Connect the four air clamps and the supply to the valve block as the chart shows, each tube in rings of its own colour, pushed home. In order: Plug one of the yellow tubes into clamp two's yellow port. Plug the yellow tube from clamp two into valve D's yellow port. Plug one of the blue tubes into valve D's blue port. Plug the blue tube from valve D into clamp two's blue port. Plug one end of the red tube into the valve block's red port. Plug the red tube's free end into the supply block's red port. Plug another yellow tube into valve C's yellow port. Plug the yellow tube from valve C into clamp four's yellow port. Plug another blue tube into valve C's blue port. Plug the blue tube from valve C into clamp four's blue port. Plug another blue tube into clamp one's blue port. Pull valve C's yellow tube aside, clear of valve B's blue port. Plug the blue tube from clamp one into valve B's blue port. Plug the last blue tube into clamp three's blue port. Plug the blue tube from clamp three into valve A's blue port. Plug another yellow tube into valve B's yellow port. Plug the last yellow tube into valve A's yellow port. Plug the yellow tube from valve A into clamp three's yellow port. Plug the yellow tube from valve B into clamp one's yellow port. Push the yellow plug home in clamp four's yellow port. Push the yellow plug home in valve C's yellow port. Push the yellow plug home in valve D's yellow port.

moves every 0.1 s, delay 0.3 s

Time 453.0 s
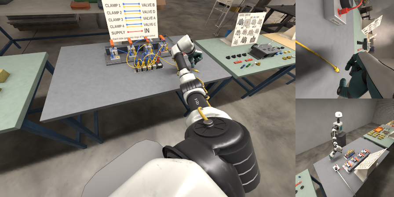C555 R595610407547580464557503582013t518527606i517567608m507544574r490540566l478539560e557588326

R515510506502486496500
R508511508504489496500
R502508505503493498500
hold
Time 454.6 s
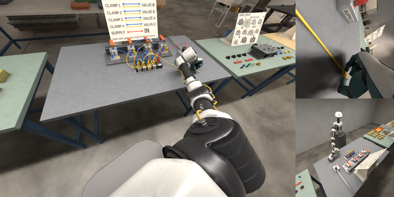C555 R604625410554580475543500590007t518531606i518562607m507544574r490540566l478539560e567592320

Rt500499500i500499500
Rt501506496i501494496m500500499r500500499l501501499
Rt502514492i503487492m500500497r500500497l501500497
Rt503519489i504483489l501500497
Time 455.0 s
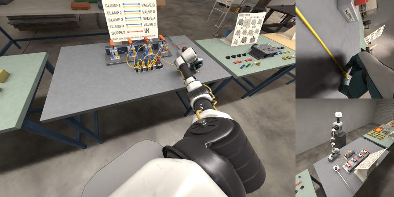C555 R604624410554580475543499590003t517533607i518558608m507544574r490540566l478539560e567593320

R498498498t502518490m500500497r500500497l501500497
R495492498t502519489i504482489m500500497r500500497l501500497
R490484496500500498500m500500497r500500497
R488473490500499493500t502518490i504483490m500500497r500500497l500500498
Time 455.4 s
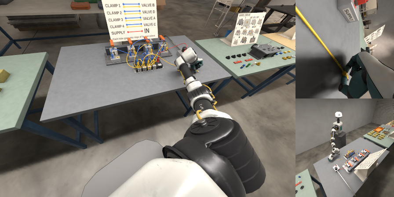C555 R604625410554580475543499590003t518534606i518558607m507544571r490540563l479539557e567593320

R487467483501498489500t502515491i503486491m500500497r500500497l500500498
R483466475503496484500t502517490i504484490m500500497
R475467470506493482500t502519488i504483488m500500497r499501498l500501498
R460470473511491488500t502520488i504482487m500500497
